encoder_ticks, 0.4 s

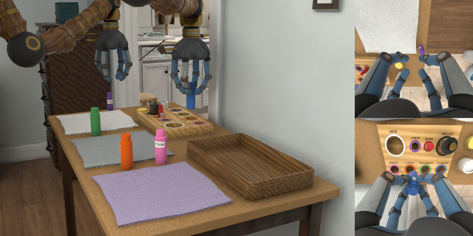R joints 11 60 -78 63 58 -86 5, 764 20 131, 0 0 -100, 70 71 0, 26, tips 0 -24 178, 22 0 178, 1 22 178, -24 -1 179. L joints -51 26 76 112 -28 -115 -81, 572 315 147, 0 -1 -100, -71 70 -1, 44, tips 0 32 179, 32 0 179, 0 -32 179, -32 0 179. Torso joints 507. Base. Camera 161 -1191 408, 40 88 -27, 91 -42 0
2171,2728,1158,2770,2706,1067,2110,26,0,-24,178,22,0,178,1,22,178,-24,-1,179,1462,2346,2913,3319,1732,735,1131,44,0,32,179,32,0,179,0,-32,179,-32,0,179,507,0,0,2048

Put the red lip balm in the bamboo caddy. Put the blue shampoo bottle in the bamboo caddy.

2093,2740,1173,2711,2712,1083,2128,11,1,-13,173,10,0,172,1,4,169,-11,-1,172,1460,2352,2977,3309,1725,772,1077,44,0,32,179,32,0,179,0,-32,179,-32,0,179,507,0,0,2048
